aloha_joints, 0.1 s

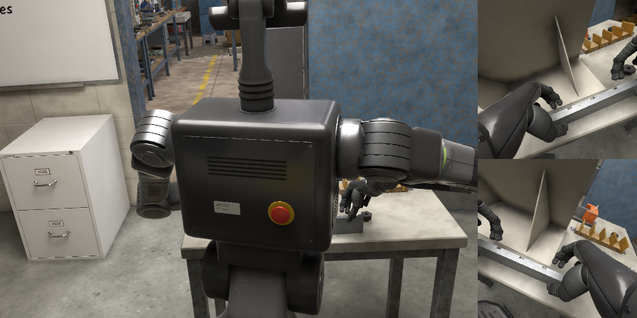R joints 54 57 -84 115 42 -39 60, 403 -136 66, -11 33 -94, 95 30 0, 36, tips 15 21 124, 24 72 126, 6 72 125, -10 41 66, -21 39 60. L joints 33 28 -74 124 1 -92 102, 351 21 66, 10 -32 -94, -95 -31 0, 36, tips 15 -22 124, 23 -72 126, 6 -72 125, -10 -40 66, -21 -39 60. Torso joints 375. Base. Camera -774 -225 765, 86 30 -40, 30 -95 -7
[0.583, 0.486, -1.296, 2.172, 0.014, -1.603, 1.786, 0.37, 0.015, -0.022, 0.124, 0.023, -0.072, 0.126, 0.006, -0.072, 0.125, -0.010, -0.040, 0.066, -0.021, -0.039, 0.060, 0.940, 1.001, -1.459, 2.012, 0.741, -0.672, 1.050, 0.37, 0.015, 0.021, 0.124, 0.024, 0.072, 0.126, 0.006, 0.072, 0.125, -0.010, 0.041, 0.066, -0.021, 0.039, 0.060, 0.375, 0.000, 0.000, 0.000]

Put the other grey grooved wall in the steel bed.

[0.560, 0.490, -1.311, 2.136, -0.016, -1.556, 1.798, 0.37, 0.015, -0.021, 0.124, 0.023, -0.072, 0.126, 0.006, -0.072, 0.125, -0.010, -0.040, 0.066, -0.021, -0.039, 0.059, 0.906, 0.986, -1.461, 1.980, 0.706, -0.643, 1.055, 0.37, 0.015, 0.021, 0.124, 0.024, 0.072, 0.126, 0.006, 0.072, 0.125, -0.010, 0.041, 0.066, -0.021, 0.039, 0.060, 0.375, 0.000, 0.000, 0.000]
